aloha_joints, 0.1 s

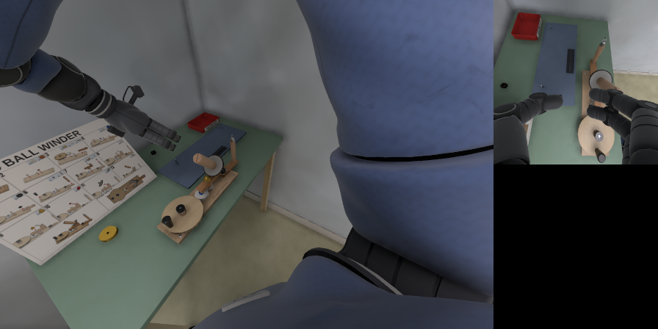R joints 144 -4 -124 115 -73 30 -24, 637 -3 257, 26 -48 -84, -85 -52 4, 39, tips 0 -31 158, 15 30 160, -15 29 160. Torso joints 588. Base. Camera 128 -39 577, 63 -32 -70, -45 -89 0
[2.517, -0.063, -2.162, 2.007, -1.280, 0.519, -0.415, 0.25, 0.000, -0.031, 0.158, 0.015, 0.030, 0.160, -0.015, 0.029, 0.160, 0.588, 0.000, 0.000, 0.000]

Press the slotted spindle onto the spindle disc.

done
